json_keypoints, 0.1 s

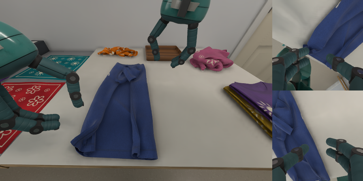R 461 -87 933, 9 9 -99, -34 -93 -11, 33, tips 0 -26 146, 12 25 147, -12 24 147. L 304 137 899, 0 -34 -94, 64 -73 26, 33, tips 0 25 145, 12 -24 147, -12 -24 147. Base. Head 0 42. Camera 192 0 1050, 74 0 -67, 0 -100 0
{"right": {"points": [450.8, -97.9, 1052.0, 470.0, -62.4, 936.0, 452.0, -112.0, 930.0], "thumb": [0.0, -25.7, 145.6], "index": [11.5, 24.5, 146.8], "middle": [-11.5, 24.4, 147.0]}, "left": {"points": [304.2, 177.3, 1011.8, 321.0, 117.6, 905.7, 287.4, 155.9, 891.9], "thumb": [0.0, 25.5, 145.4], "index": [11.5, -24.5, 146.8], "middle": [-11.5, -24.4, 146.7]}, "base": [0.0, 0.0, 0.000], "head": [-0.002, 0.733]}

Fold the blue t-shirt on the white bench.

{"right": {"points": [442.1, -95.4, 1051.2, 461.4, -61.1, 934.8, 440.3, -109.4, 929.1], "index": [11.5, 24.7, 146.7], "middle": [-11.5, 23.8, 146.9]}, "left": {"points": [302.5, 176.4, 1010.1, 321.0, 118.3, 903.3, 285.5, 155.4, 890.2], "thumb": [0.0, 24.8, 145.3], "index": [11.5, -24.6, 146.8], "middle": [-11.5, -24.2, 146.6]}, "base": [0.0, -0.2, 0.000], "head": [-0.004, 0.734]}
